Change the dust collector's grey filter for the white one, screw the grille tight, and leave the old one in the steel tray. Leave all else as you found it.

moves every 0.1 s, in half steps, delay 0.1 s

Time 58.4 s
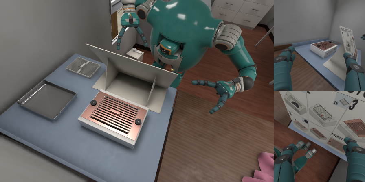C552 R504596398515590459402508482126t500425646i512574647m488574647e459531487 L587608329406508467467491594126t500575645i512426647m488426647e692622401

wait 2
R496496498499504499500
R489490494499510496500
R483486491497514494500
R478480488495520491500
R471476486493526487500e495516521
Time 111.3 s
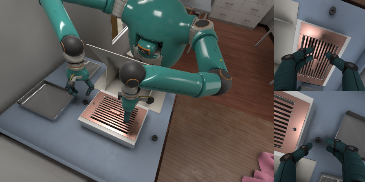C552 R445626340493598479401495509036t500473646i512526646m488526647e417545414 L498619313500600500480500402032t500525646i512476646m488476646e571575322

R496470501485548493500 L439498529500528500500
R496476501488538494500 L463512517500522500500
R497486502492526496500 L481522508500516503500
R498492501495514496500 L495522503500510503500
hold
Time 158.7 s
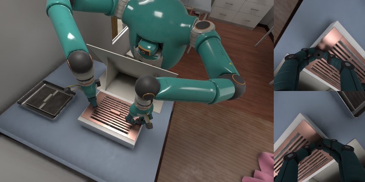C552 R462627327500600500466500594018t500482645i512518646m488516647e434548393 L515628306500600500402500482018t500518645i512482646m488484646e588577318

R497500500498616501500e512480499 L501498502498610501500
R497500502500614503500 L501498502498610501500
R497500502501614502500 L501498502500610500500e500490500
R497500502501616502500 L500500500500610500500
R497500502500616503500 L501500502498610501500
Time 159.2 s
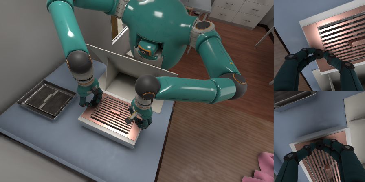C552 R461627327500600500568500573018t500482645i512518646m488516647e437543392 L515628307500600500435500576018t500518645i512482646m488484646e589576318

R497500502500616503500e519476499 L503498500498610501500
R498500504501616502500 L502498499500610500500
R498500504501616502500 L500498500500610500500
R498500504500612503500 L500498500498610501500
R498500504500596503500 L502500499498610501500
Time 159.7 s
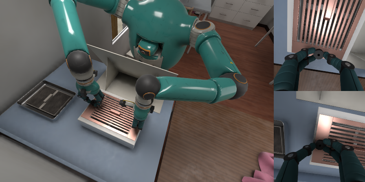C552 R461627328500600500596500473018t500482645i512518646m488516647e441537392 L515629307500600500532500595018t500518645i512482647m488484646e589576318

R498500504500574500500 L502500499500606500500
R500500503500540500500 L500498500500592500500
L500498500500572500500
R500500503501502502500 L500498500500542500500
hold
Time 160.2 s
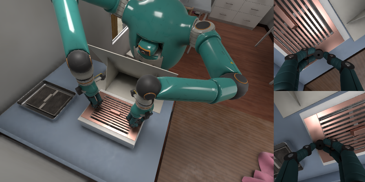C552 R461627328500600500575500434018t500482645i512518646m488516647e444534392 L515629306500600500592500540018t500518645i512482647m488483646e589576318

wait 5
L498496501
hold
hold
R498500501500496500500t500507498i500494499m500494498 L500496503500498500500t500492498i500507498m500504499
R498498501500490500500t500500499i500499500m500499500 L500496503500492500500t500499500i500501500m500501500
R498498501500472500500t500499500i500501500m500502500 L498496501500474500500t500502500i500499500m500499500
